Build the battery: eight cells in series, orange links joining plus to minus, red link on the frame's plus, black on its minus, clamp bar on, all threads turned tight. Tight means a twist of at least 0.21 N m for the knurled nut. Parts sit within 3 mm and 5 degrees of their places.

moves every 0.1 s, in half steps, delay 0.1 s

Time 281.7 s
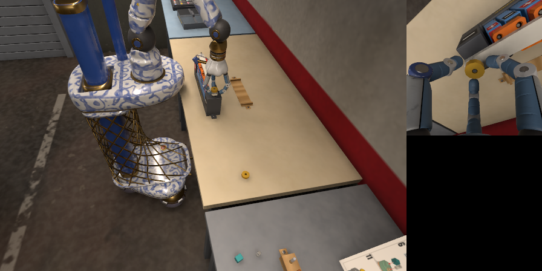C548 R516651453500600501573499569040t500472646i524514647m475514647e463532479

R500500500500392500500
R500500500500392500500
R500500500499394498500
R500500500499394498500t500502500i497498500m503499500
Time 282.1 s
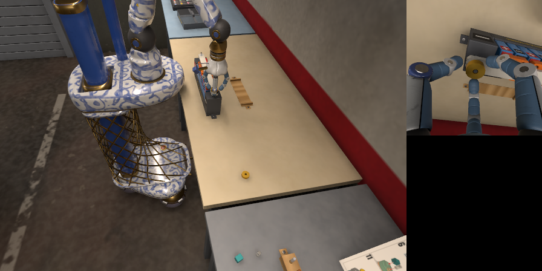C548 R516651453499600501500499600040t500472646i524514647m475514647e463532477

R500498500500394500500t500504500i495497500m505498500
R500498500500402500500t500504500m505498500
R500500500500438500500t500504500i495497500m505497500
Rt500504500i495497500m505497500
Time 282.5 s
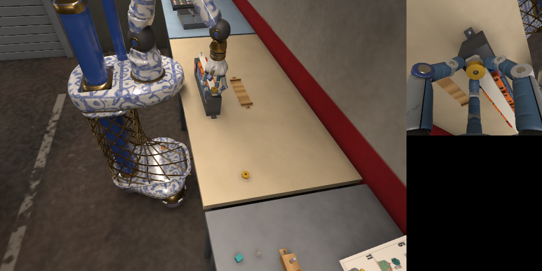C548 R516651453500600501430499571032t500476646i521512647m479512647e462532476

Rt500504501i495497500m505497500
Rt500504500i499500499m501500499
R500500500500508500500t500505500m500500499
R500500500500544500500t500503498i493496497m507496497
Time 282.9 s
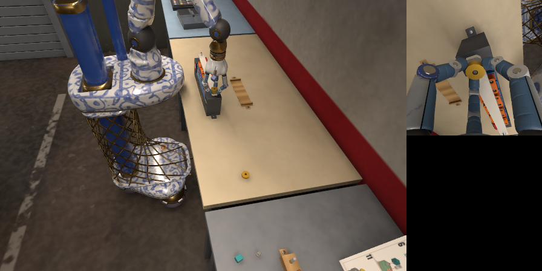C548 R516651453499600501423499564026t500480647i518511648m481510648e462532476

R500500500500586500500t500506497i487493495m512493495
R500500500500604500500t500510495i482491492m517490492
R500500500500606500500
R500500500500606500500i482493492m515491493
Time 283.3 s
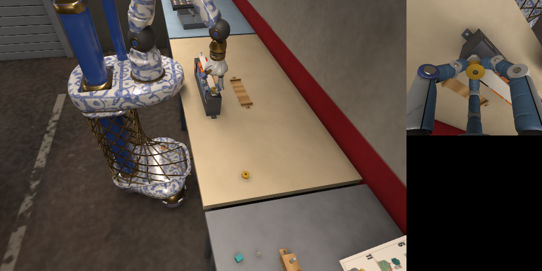C548 R516651453500600501467499594023t500481646i519509647m483510647e463532477

R502500501500606500500i482494492
R502500501502606501500t500511495m514491493
R502500499502606501500
R502500499499608502500
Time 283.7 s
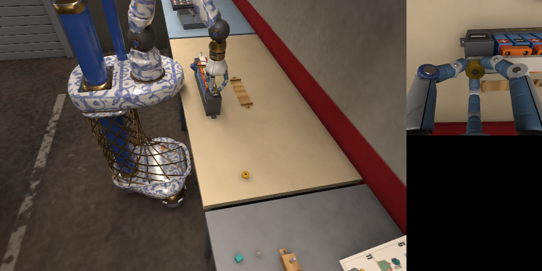C548 R515651453500600501546499589023t500481646i519508647m484509647e463532478

R502500501499606502500i481496492
R504500499500606500500
R504500499500606500500
R504498499500608500500
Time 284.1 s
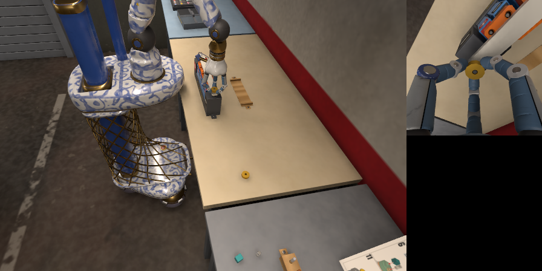C548 R515651453500600501596500528023t500481647i519508647m483509647e464532479

R504500499500608500500
R503500497500606500500
R503498497500604500500
R503500497500608500500
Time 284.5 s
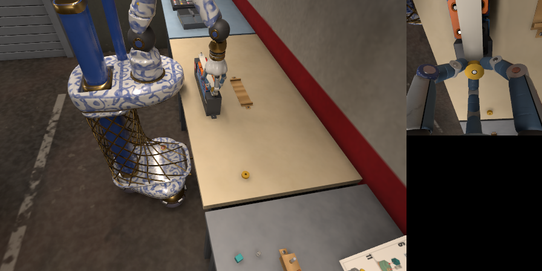C548 R515651454500600501586501450023t500480647i518508647m483508647e465532481

R503500497500608500500
R503498497500608500500
R503500497500606500500
R501500496500606500500i483497493
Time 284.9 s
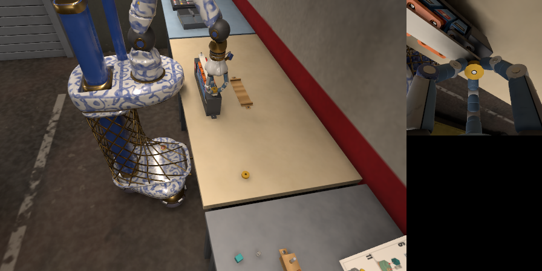C548 R516651454500600501522501402023t500480647i517508647m482508647e465532483

R501498496498608501500e509502517
R501500496499608502500
R501500496500606500500m517494492
R499500496498608499500
